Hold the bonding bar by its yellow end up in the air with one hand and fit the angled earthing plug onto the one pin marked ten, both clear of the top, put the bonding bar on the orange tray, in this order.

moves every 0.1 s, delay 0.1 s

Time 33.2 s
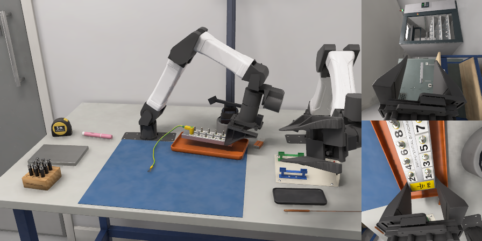C524 R538652554480598502531504595060 L555600442411491454506595470065

R489501501503498501500
R489503501503498501500
R489504502503498502500
R488503503
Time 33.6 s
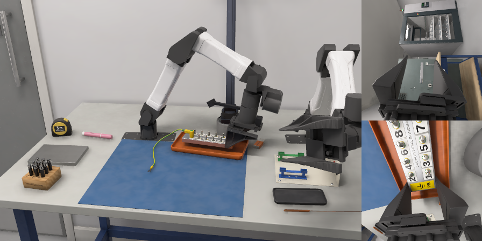C524 R539654553484599502529502596060 L555600442411491454506595470065

R488502504502499504500
R490502504502499504500
R491504503502500504515
hold
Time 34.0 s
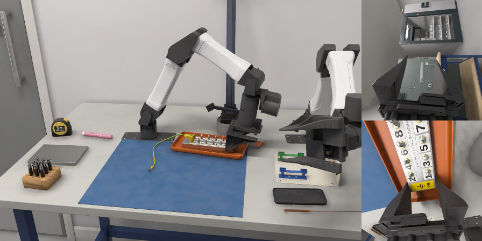C524 R539657553486599503528501596060 L555600442411491454506595470065

R494501502
hold
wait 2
R495488501500500501500
R495475501500500500500
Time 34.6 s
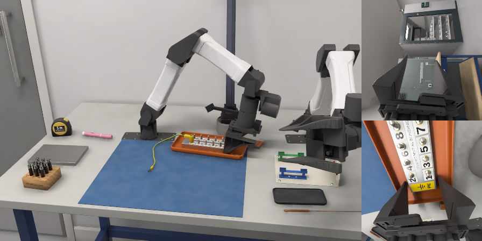C524 R538657553485599503529501596075 L555600442411491454506595470065

R498460500499499496500
R500452499498499493500
R500453500497500490500
R500461500497500489500
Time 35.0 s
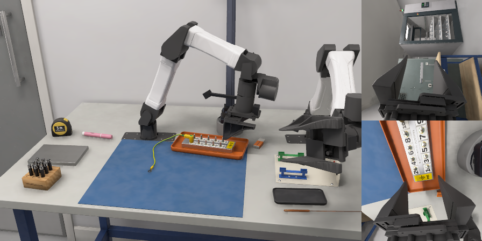C524 R537642553491600501528501596075 L555600442411491454506595470065

R500475500498500492500
hold
hold
R499499501
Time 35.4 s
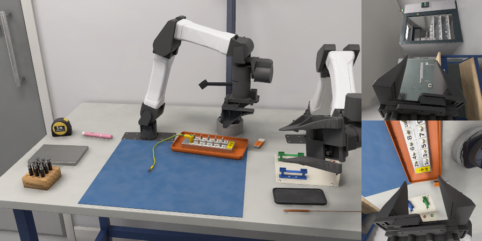C524 R538634553500600499528501596075 L555600442411491454506595470065

hold
hold
hold
hold
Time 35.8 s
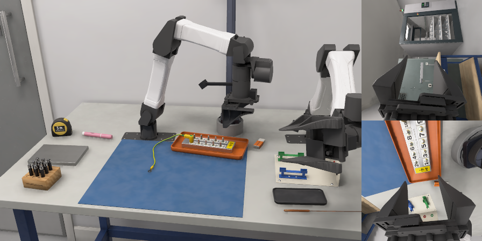C524 R538634553500600499528501596075 L555600442411491454506595470065

hold
hold
hold
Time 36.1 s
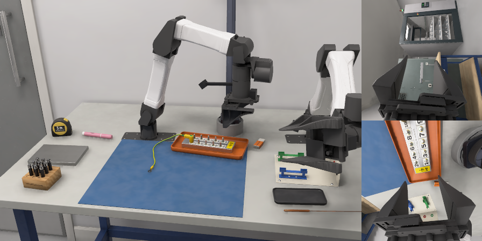C524 R538634553500600499528501596075 L555600442411491454506595470065

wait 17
R499499501500500500500
done
